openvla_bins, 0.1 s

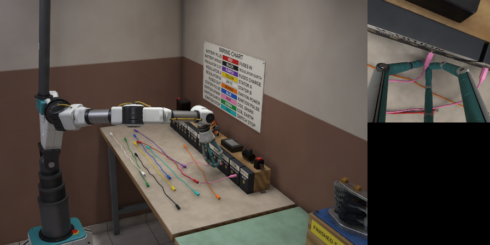R 161 216 2161, 29 89 37, 19 32 -93, 10, tips 0 -21 199, 6 3 200, -5 2 200. Base. Camera 997, 0 -94 -34

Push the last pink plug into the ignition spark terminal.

128 128 128 128 128 128 7 128 130 128 128 128 128 129 128 129 128 128 128
